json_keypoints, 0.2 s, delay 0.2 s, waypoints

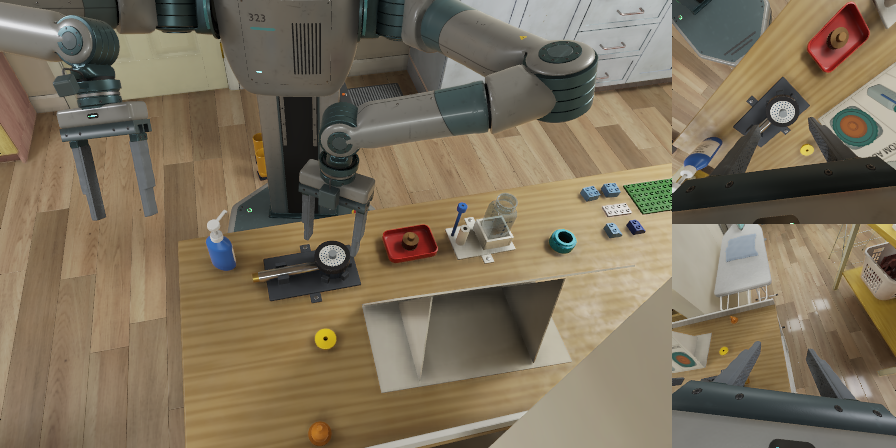R 573 -235 286, 63 14 -76, -6 -97 -23, 84. L 502 103 115, 16 -5 -99, 38 92 2, 89. Camera 1078 101 933, -60 1 -80, -1 100 2
{"right": {"points": [497.4, -252.1, 377.7, 576.3, -184.7, 298.0, 569.8, -285.8, 274.1]}, "left": {"points": [483.3, 108.8, 232.9, 523.2, 153.4, 115.5, 481.7, 53.0, 113.6]}}

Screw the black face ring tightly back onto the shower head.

{"right": {"points": [497.5, -252.1, 377.6, 576.4, -184.8, 297.9, 569.9, -285.9, 274.0]}, "left": {"points": [472.8, 108.1, 263.8, 521.4, 150.5, 148.9, 504.1, 43.3, 153.5]}}
